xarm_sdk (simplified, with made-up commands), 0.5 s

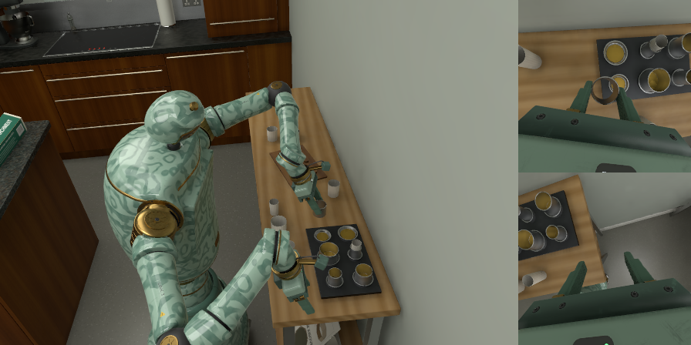R 459 -299 159, 35 6 -93, 15 -99 0, 69. L 494 83 114, 44 -6 -90, -14 -99 0, 44. Base. Camera 453 -898 1028, -12 78 -62, 99 10 -6
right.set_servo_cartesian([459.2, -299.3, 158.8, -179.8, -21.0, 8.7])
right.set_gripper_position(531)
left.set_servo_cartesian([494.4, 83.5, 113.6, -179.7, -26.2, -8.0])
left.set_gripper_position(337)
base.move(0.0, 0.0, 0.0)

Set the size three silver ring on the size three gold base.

right.set_servo_cartesian([458.8, -299.6, 159.6, -179.8, -21.1, 8.7])
left.set_servo_cartesian([493.7, 39.2, 114.5, -180.1, -26.4, -9.8])
left.set_gripper_position(262)
